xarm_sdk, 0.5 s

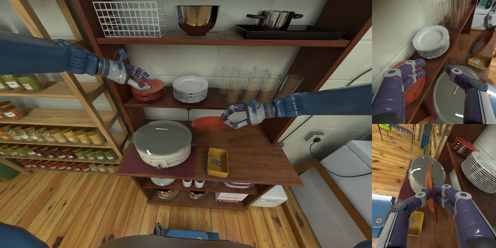R 578 -141 347, 21 85 -49, 92 0 39, 0, tips 0 -11 144, 12 5 146, -12 4 145. L 662 207 468, 55 -63 -54, -83 -47 -30, 39, tips 0 30 146, 12 -26 147, -12 -26 147. Camera 163 5 705, 72 4 -70, 6 -100 0
right.set_servo_cartesian([578.1, -140.6, 346.5, 141.1, -51.0, 122.3])
right.set_gripper_position(0)
right.move_thumb(0.0, -11.2, 143.9)
right.move_index(11.5, 4.7, 145.7)
right.move_middle(-11.5, 3.7, 144.8)
left.set_servo_cartesian([662.0, 206.5, 468.4, -150.6, -51.7, -84.5])
left.set_gripper_position(264)
left.move_thumb(0.0, 30.4, 146.0)
left.move_index(11.5, -25.8, 146.8)
left.move_middle(-11.5, -25.8, 146.8)

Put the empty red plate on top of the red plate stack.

right.set_servo_cartesian([570.4, -103.0, 372.3, 110.4, -43.2, 141.5])
right.move_thumb(0.0, 5.9, 135.5)
right.move_index(11.5, -13.9, 134.9)
right.move_middle(-11.5, -7.3, 139.5)
left.set_servo_cartesian([639.9, 195.4, 443.9, -118.0, -49.5, -119.1])
left.set_gripper_position(244)
left.move_thumb(0.0, 27.4, 146.0)
left.move_index(11.5, -25.7, 146.1)
left.move_middle(-11.5, -25.7, 146.1)
